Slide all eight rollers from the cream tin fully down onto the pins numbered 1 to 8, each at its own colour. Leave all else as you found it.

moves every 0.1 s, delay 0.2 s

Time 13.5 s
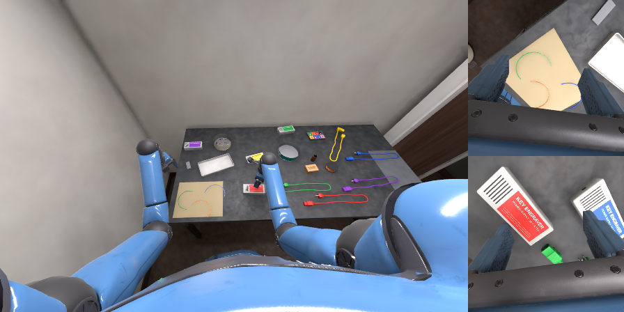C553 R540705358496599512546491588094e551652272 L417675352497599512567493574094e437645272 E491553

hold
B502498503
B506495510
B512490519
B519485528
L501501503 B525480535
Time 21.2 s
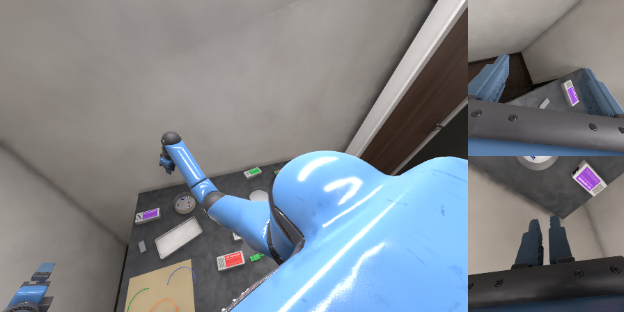C541 R419650387468594513460500408014e485630325 L361644270436558550526455585094e448660202 E454541

R500523500e501521499 L500523500e503520498
R500518500e500520500 L501519500e501520499
R501519499e500521499 L501520499e501520499
R500519499e500520499 L500519500e500520500
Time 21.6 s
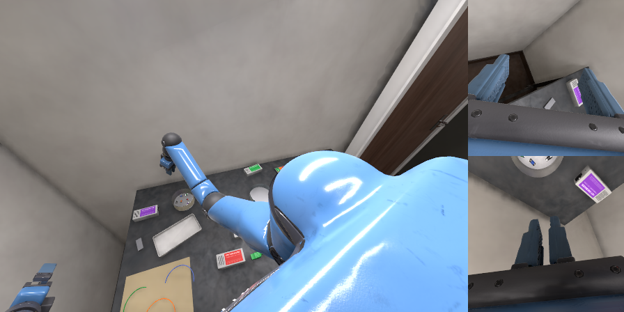C541 R419652387468594513460500408014e486630325 L361645270436558550526455585094e449660201 E454541

R500520500e500520500 L500519500e500520500
R500519500e500520500 L500518500e500520500
R500518500e500519500 L500518500e500520500
R500519500e500519500 L500519500e500520500
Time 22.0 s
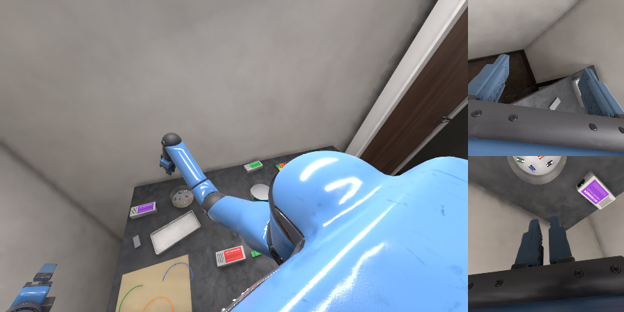C541 R419652387468594513460500408014e486631325 L361645270436558550526455585094e449660201 E454541

R500519500e500520500 L500519500e500520500
R501520500e500520500 L500519499e500520500
R500518500e500520500 L500518500e500520500
R500519500e500520500 L500519500e500520500
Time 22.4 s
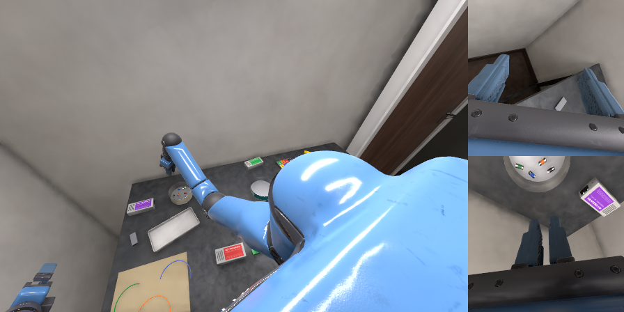C541 R419652387468594513460500408014e486630325 L361645270436558550526455585094e449660201 E454541

R500519500e500520500 L500520500e501520500
R500519500e500520500 L500520500e501520499
R500519500e500520500 L500519500e501520499
R500520500e500520499 L500519500e501520499
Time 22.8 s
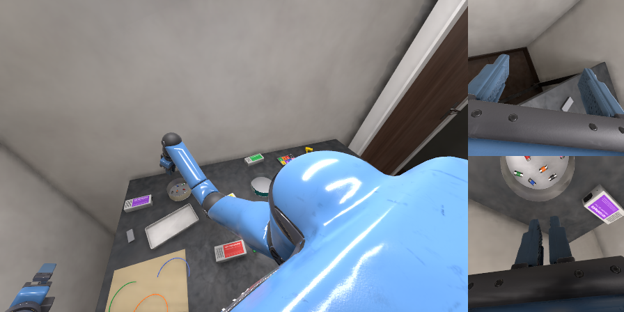C541 R419652387468594513460500408014e486630325 L361645270436558550526455585094e449660201 E454541

R501519500e500520500 L501518500e500520500
R501518500e500520500 L501519500e500520500
R500518500e500520500 L500519500e500520500
R500516499e499519500 L500516499e499520501
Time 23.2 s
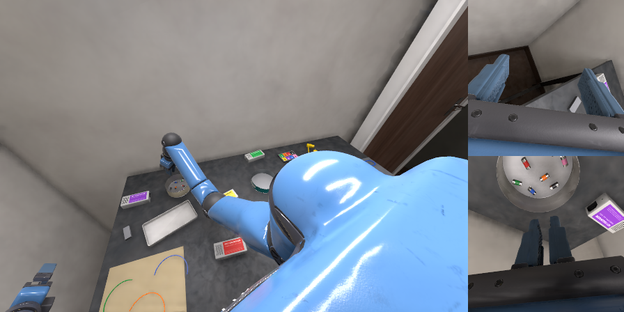C541 R419651387468594513460500408014e486630325 L361645270436558550526455585094e449660201 E454541

R500511499e498516501 L500511499e497518502
R500506500e499509501 L500506500e498510502
hold
hold
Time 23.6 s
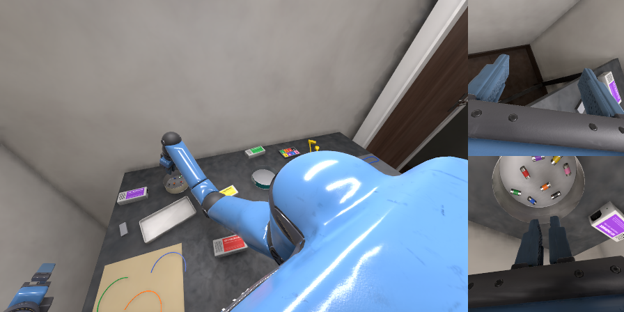C541 R419650387468594513460500408014e485629325 L361643270436558550526455585094e448659202 E454541

hold
hold
hold
R500501500500504499500
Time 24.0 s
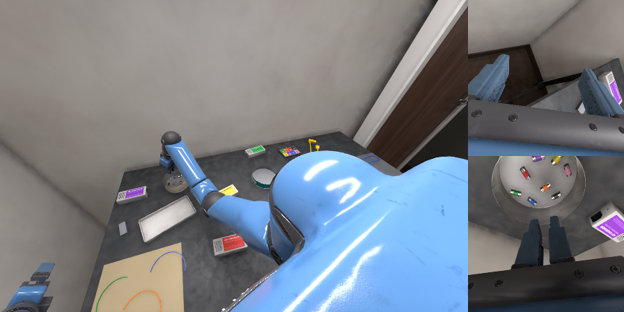C541 R419650387468594513460500408014e485629325 L361643270436558550526455585094e448659202 E454541

R500502499499509499500
R499503499498517498500
R499504499498524497500
R500505498498528497500
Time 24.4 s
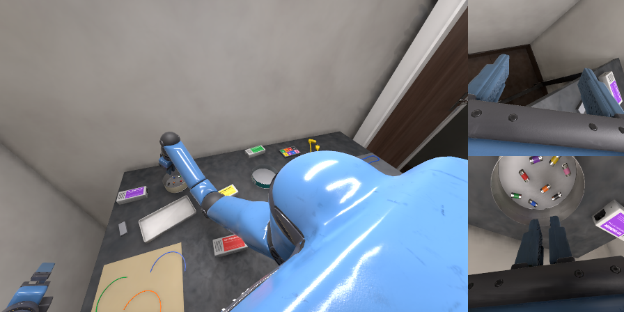C541 R419651387472595516447499415014e484629324 L361643270436558550526455585094e448659202 E454541

R501506498498530498500
R500506497500530498500
R501505497501531499500
R501505497502531500500
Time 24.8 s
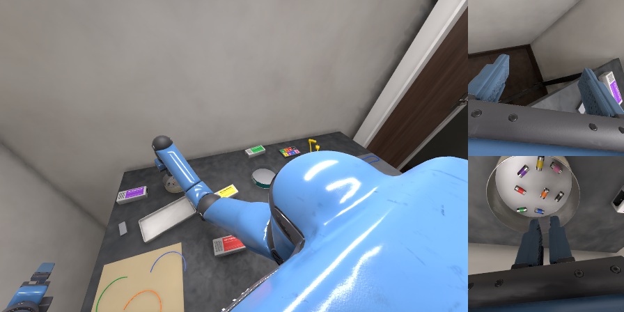C541 R419653386485596524415500447014e481628321 L361643270436558550526455585094e448659202 E454541

R501505497503530500500
R501504496504526500500
R501503497504521501500
R501503497502515501500
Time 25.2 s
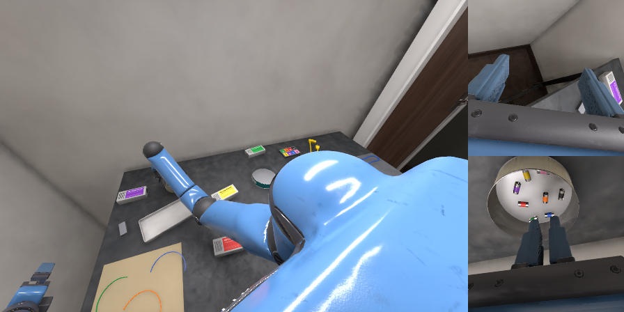C541 R419655385497595532401501489014e478628318 L361643270436558550526455585094e448659202 E454541

R501502499501509501500
R500500500501504500500
hold
hold
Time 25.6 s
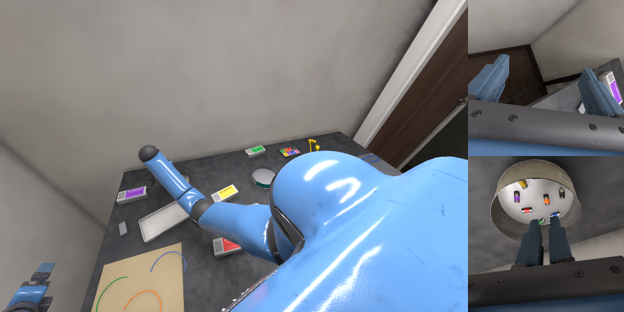C541 R420656384502594534400500505014e477628317 L361643270436558550526455585094e448659202 E454541

hold
hold
R500506501503500500500
R499514502507500500500
R498519504512500500500
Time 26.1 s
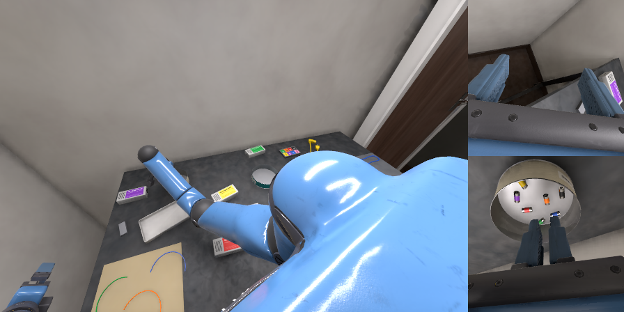C541 R420657384502593536400500505014e477629316 L361643270436558550526455585094e448659202 E454541

R498521505515500500500
R499520504513500500500
R499517502509499500500
R500513501
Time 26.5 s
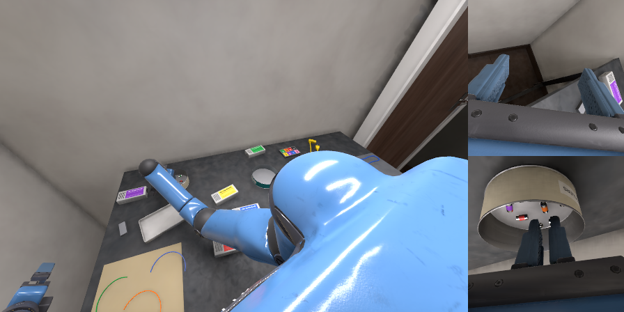C541 R419666386502585553400500505014e480635310 L361643270436558550526455585094e448659202 E454541

R500510500501500500500
R500507500
R500504500
R500502500
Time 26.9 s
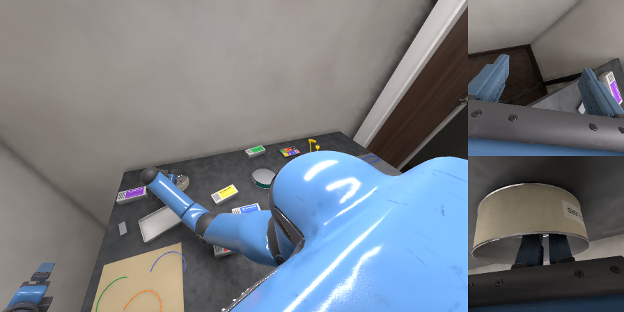C541 R419671387502583556400500504014e482637308 L361643270436558550526455585094e448659202 E454541

hold
hold
R500501500500500500486
hold
hold
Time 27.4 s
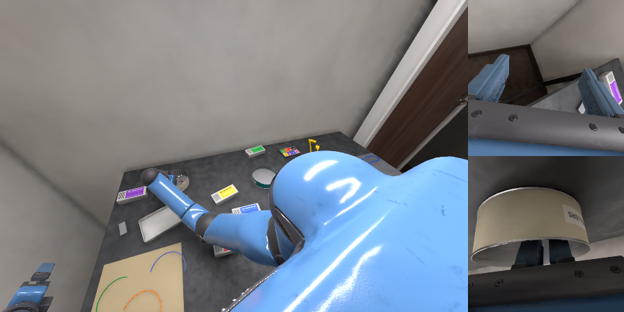C541 R419671387502583556400500505014e482637308 L361643270436558550526455585094e448659202 E454541

hold
hold
hold
R501492499497500500500
R502482498493500501500
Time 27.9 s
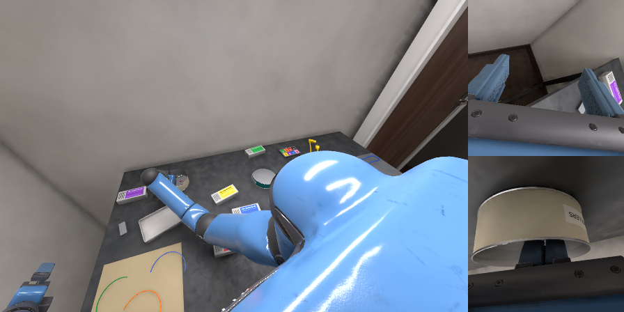C541 R419671387502583556400500505008e482637308 L361643270436558550526455585094e448659202 E454541

R509467498486502503500
R519460499481506505500
R537469508485513509500
R553484518492519512500
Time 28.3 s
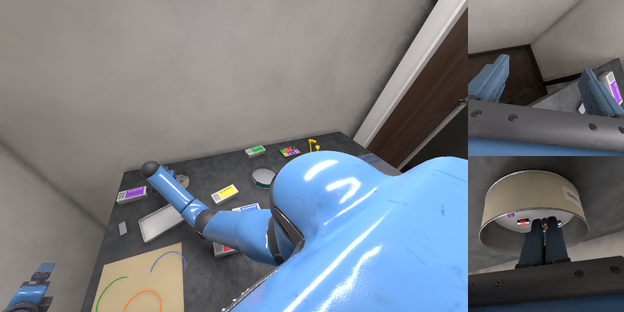C541 R422661386500590543400497507008e481633315 L361643270436558550526455585094e448659202 E454541

R561494522496522514500
R562496522498524514500
R562496522498524514500
R561497521498523514500
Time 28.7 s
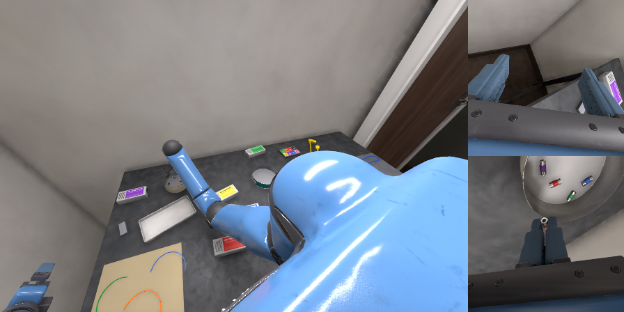C541 R444654393493594533409480536008e495639320 L361643270436558550526455585094e448659202 E454541

R561498521499524514500
R561498522500525514500
R561498522499525515500
R561499521499524516500
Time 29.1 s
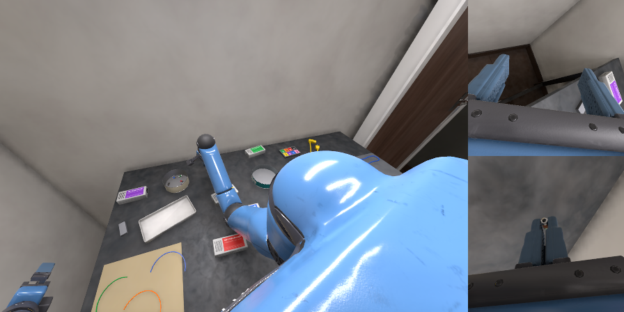C541 R472653403485592536434464566008e510643321 L361643270436558550526455585094e448659202 E454541

R561499521500525516500
R561500521500526515500
R561500521500526516500
R561501521500525517500
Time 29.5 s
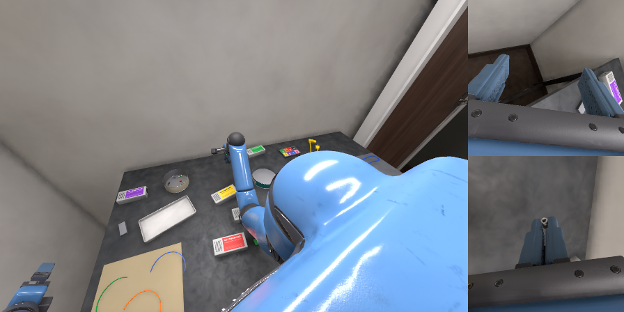C541 R499653412477588542475453585008e524645322 L361643270436558550526455585094e448659202 E454541

R561502521501526517500
R560501522502526517500
R559502522501526517500
R559502522501526518500
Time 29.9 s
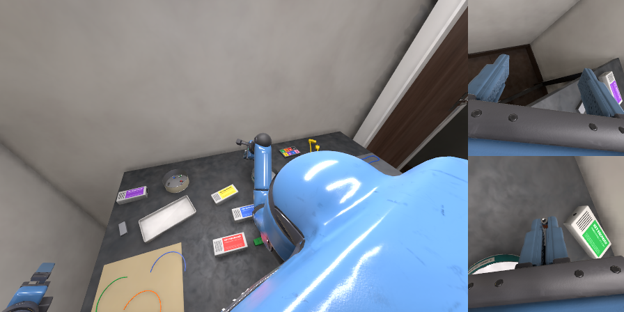C541 R526653422474581552522453585008e536645322 L361643270436558550526455585094e448659202 E454541

R559502521502526518500
R559502522503526518500
R558503523504526519500
R557504523505526519500
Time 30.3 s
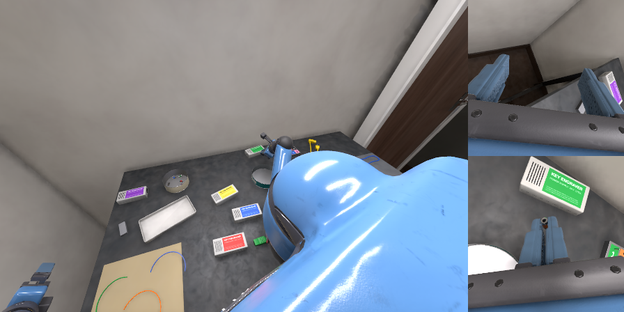C541 R553654431475573564565464567008e547643324 L361643270436558550526455585094e448659202 E454541

R557504523505526518500
R555505523505525518500
R547507521504522516500
R537509518503518512500
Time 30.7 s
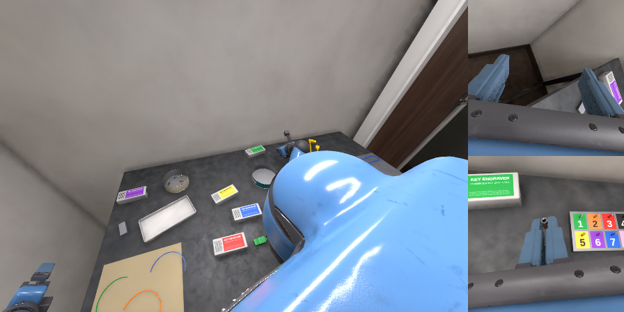C541 R578656442483561577593485533008e556638327 L361643270436558550526455585094e448659202 E454541

R522511513502511507500
R509511509501505503500
R502507505500502501500
R499503501
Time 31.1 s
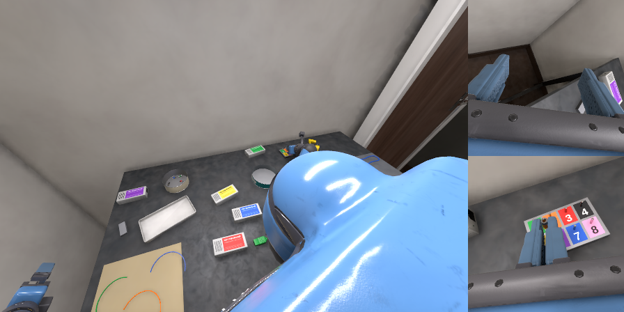C541 R592661448491556582599500511008e560633330 L361643270436558550526455585094e448659202 E454541

R499501500
hold
hold
hold
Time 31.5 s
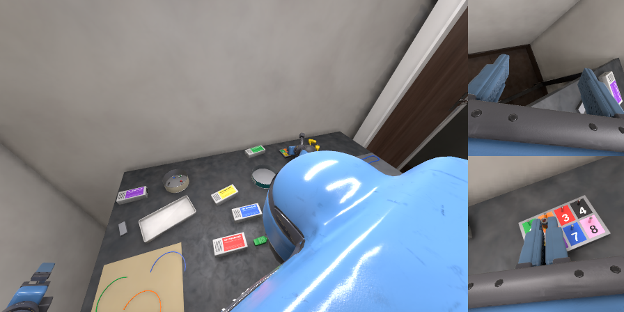C541 R593662449492556582600500510008e560633330 L361643270436558550526455585094e448659202 E454541

hold
hold
R499499500
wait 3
R500500504
R499500508
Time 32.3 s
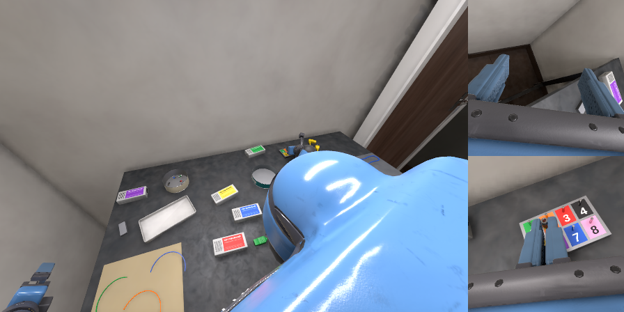C541 R592662449492556582600500510008e560633330 L361643270436558550526455585094e448659202 E454541

R498501513
R498503515
R499503511
R499504506
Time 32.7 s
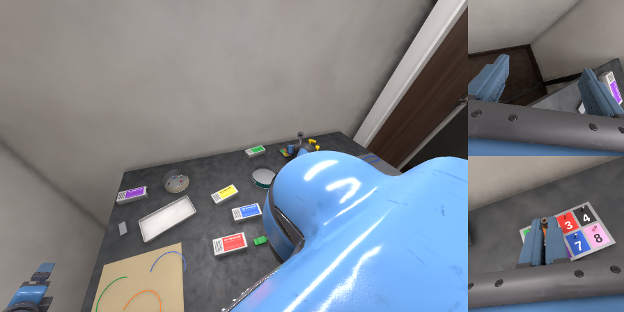C541 R592663455491556582599500510008e561629335 L361643270436558550526455585094e448659202 E454541

hold
R500500500
hold
hold
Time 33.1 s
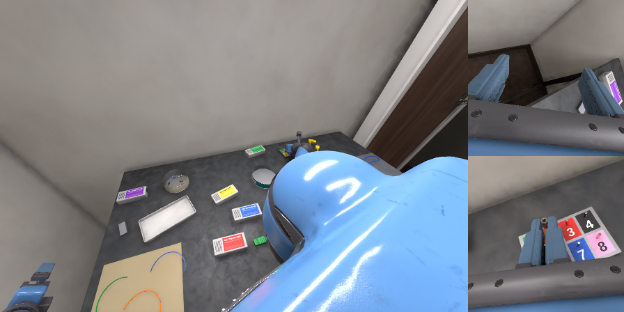C541 R591664456492556582600500510008e561627336 L361643270436558550526455585094e448659202 E454541

hold
R500502500
R501504500
R501504500501501500500
R500504499
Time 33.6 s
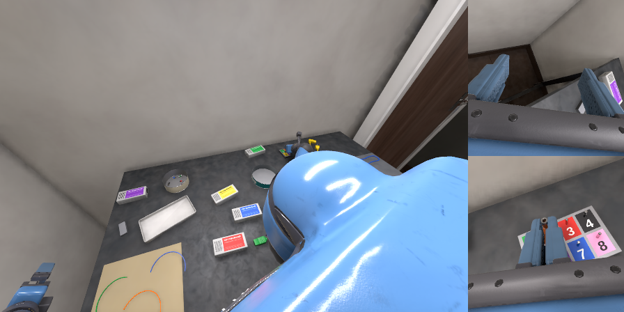C541 R592665456492556582600500510008e561627336 L361643270436558550526455585094e448659202 E454541

R500505500
R500504500
hold
hold
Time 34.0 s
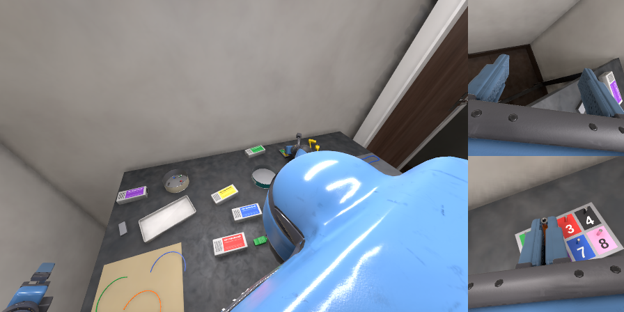C541 R592667456492555583600500509008e561627336 L361643270436558550526455585094e448659202 E454541

R500500500
hold
R500500500500500500510
R500500500500500500506
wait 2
R500498500
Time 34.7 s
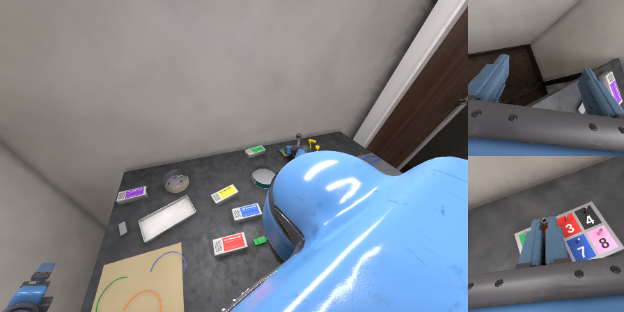C541 R592667456492555583600500509009e561627336 L361643270436558550526455585094e448659202 E454541

R499491499
R496483496499498499500
R483477489498492495500
R468475482497485491500
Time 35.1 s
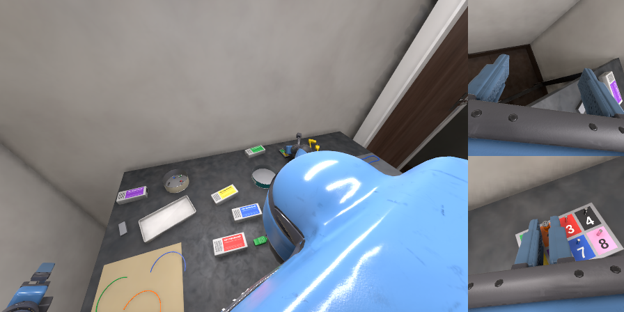C541 R591664456492556583600500509014e560628335 L361643270436558550526455585094e448659202 E454541

R454482478495480488500
R446491475494476486500
R443496474494474485500
R443497475494474485500
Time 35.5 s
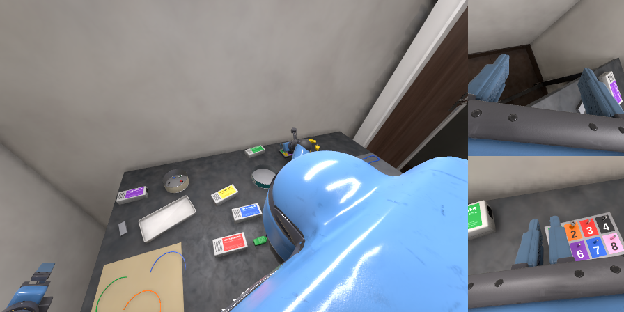C541 R576656448482563576593487533014e554636331 L361643270436558550526455585094e448659202 E454541

R442497475494474485500
R442497475495474486500
R441498475496474486500
R441498476496474486500
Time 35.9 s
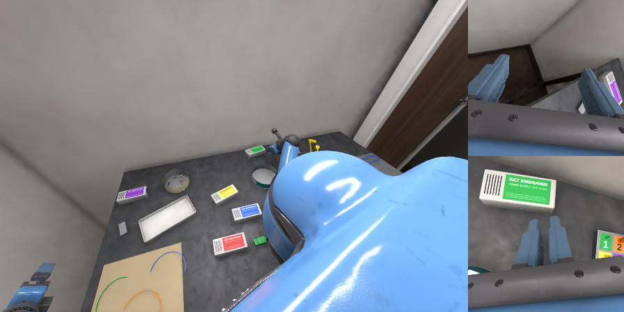C541 R551654436471574561569472567014e545639329 L361643270436558550526455585094e448659202 E454541

R441498476496473486500
R441498476496473486500
R440499476496474487500
R439499476497474487500
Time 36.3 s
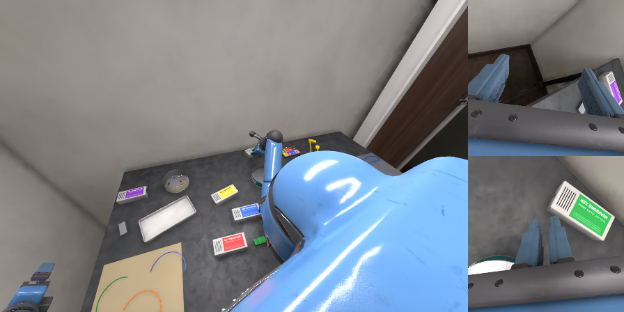C541 R525654426468584544530465589014e535641329 L361643270436558550526455585094e448659202 E454541

R440500476498474487500
R440500476497474488500
R440501476497475488500
R440501476498475488500
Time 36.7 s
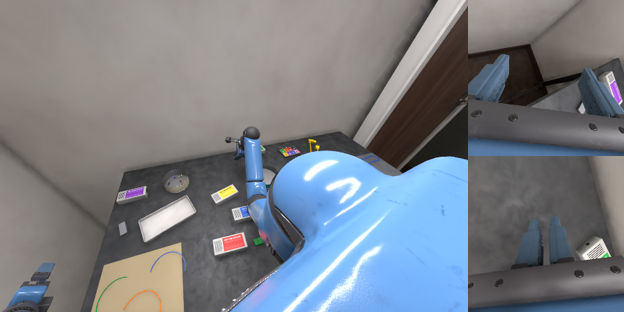C541 R498654415472592528487467593014e522640330 L361643270436558550526455585094e448659202 E454541

R440501477498475489500
R440502477498476489500
R441503476498476489500
R441503476498476489500
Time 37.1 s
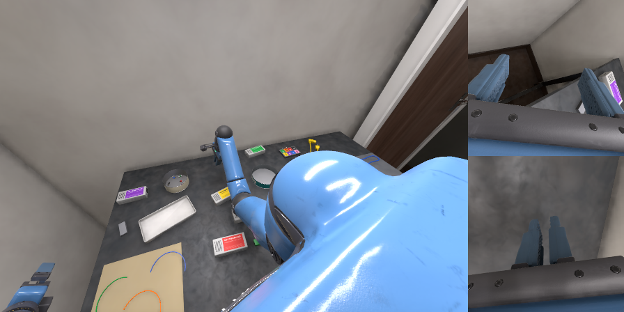C541 R471654405481597516447476581014e506636330 L361643270436558550526455585094e448659202 E454541

R442503477498477490500
R443503477498478491500
R450503479498481492500
R459502483499485493500
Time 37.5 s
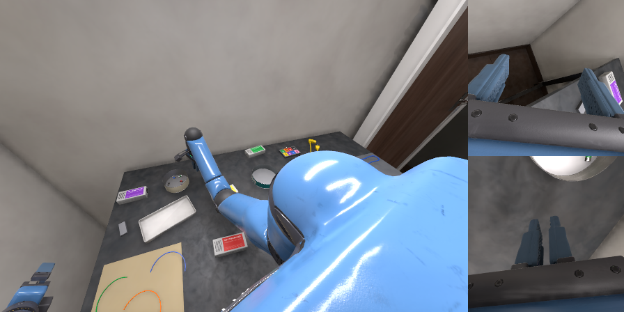C541 R445656394493599508419490557014e489628329 L361643270436558550526455585094e448659202 E454541

R472501489499489495500
R483500493499493498500
R493500497500497499500
hold
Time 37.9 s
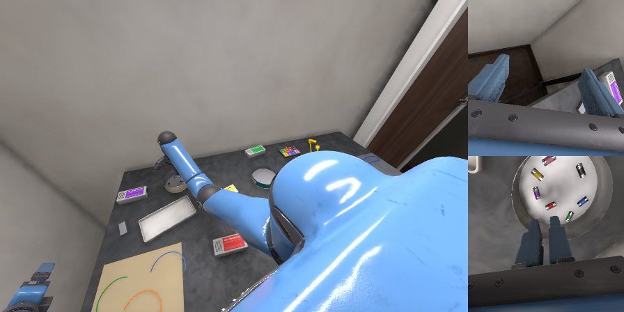C541 R429657388502600505408500539014e480621329 L361643270436558550526455585094e448659202 E454541

hold
hold
hold
hold
R501500500
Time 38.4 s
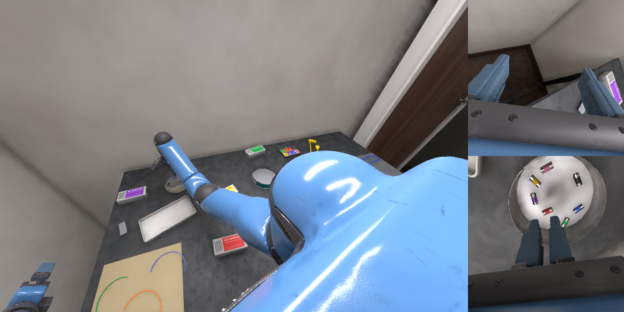C541 R428657387502600505407500537014e479621328 L361643270436558550526455585094e448659202 E454541

hold
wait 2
R501506497
R502514493
R503520489
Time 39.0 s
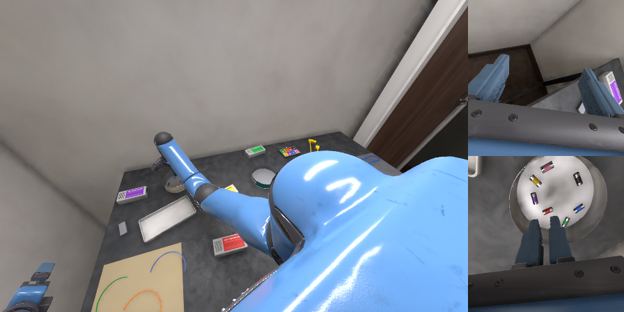C541 R428657387502600505407500537014e480622328 L361643270436558550526455585094e448659202 E454541

R503521488500499501500
R503520490
R502517493
R501514496
